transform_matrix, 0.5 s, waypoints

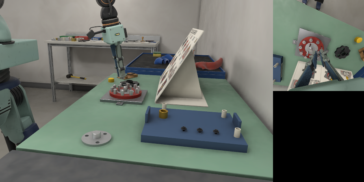R 424 203 946, 17 11 -98, -56 83 0, 13. Base. Camera 623 -681 1137, -14 95 -29, 99 15 2
matrix: -0.813 -0.556 0.175 0.424 -0.544 0.831 0.114 0.203 -0.208 -0.003 -0.978 0.946; gripper: 0.013
base: 0.000 0.000 0.000

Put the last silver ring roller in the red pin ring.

matrix: -0.795 -0.582 0.171 0.412 -0.570 0.813 0.117 0.214 -0.207 -0.004 -0.978 0.928; gripper: 0.011
